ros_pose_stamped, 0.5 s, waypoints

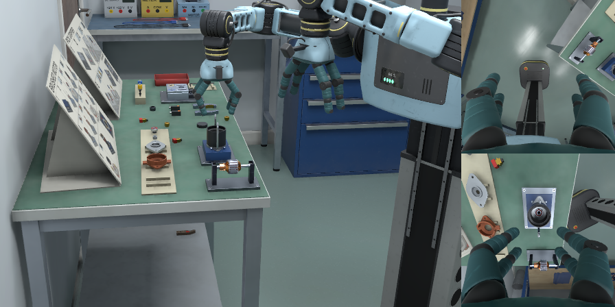R 377 -404 150, 0 2 -100, -85 53 1, 56, tips 18 -36 131, 19 36 131, -19 36 131, -19 -36 131. L 406 -58 273, 0 1 -100, 0 -100 -1, 112, tips 19 66 131, 19 -66 131, -19 -66 131, -19 66 131. Base. Camera 1320 732 657, -60 -69 -40, -76 65 2
right_pose: {position: {x: 0.3773, y: -0.4036, z: 0.1496}, orientation: {x: -0.487, y: 0.873, z: 0.007, w: 0.007}}
right_gripper: {position: 0.0560}
right_thumb: {thumb_x: 0.0182, thumb_y: -0.0361, thumb_z: 0.1306}
right_index: {index_x: 0.0186, index_y: 0.0362, index_z: 0.1309}
right_middle: {middle_x: -0.0186, middle_y: 0.0360, middle_z: 0.1305}
right_ring: {ring_x: -0.0186, ring_y: -0.0360, ring_z: 0.1307}
left_pose: {position: {x: 0.4059, y: -0.0584, z: 0.2728}, orientation: {x: -1.000, y: 0.001, z: 0.000, w: 0.005}}
left_gripper: {position: 0.1117}
left_thumb: {thumb_x: 0.0186, thumb_y: 0.0661, thumb_z: 0.1310}
left_index: {index_x: 0.0186, index_y: -0.0661, index_z: 0.1310}
left_middle: {middle_x: -0.0186, middle_y: -0.0661, middle_z: 0.1310}
left_ring: {ring_x: -0.0186, ring_y: 0.0662, ring_z: 0.1310}
base: {forward: 0.0000, left: 0.0000, turn_left: 0.000}

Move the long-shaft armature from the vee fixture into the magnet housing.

right_pose: {position: {x: 0.3808, y: -0.3934, z: 0.1516}, orientation: {x: -0.487, y: 0.873, z: 0.005, w: 0.004}}
right_gripper: {position: 0.0562}
right_thumb: {thumb_x: 0.0182, thumb_y: -0.0359, thumb_z: 0.1306}
right_index: {index_x: 0.0186, index_y: 0.0372, index_z: 0.1309}
right_middle: {middle_x: -0.0186, middle_y: 0.0369, middle_z: 0.1305}
right_ring: {ring_x: -0.0186, ring_y: -0.0367, ring_z: 0.1307}
left_pose: {position: {x: 0.4094, y: -0.0483, z: 0.2728}, orientation: {x: -1.000, y: 0.000, z: 0.001, w: 0.001}}
base: {forward: 0.0140, left: 0.0760, turn_left: 0.199}
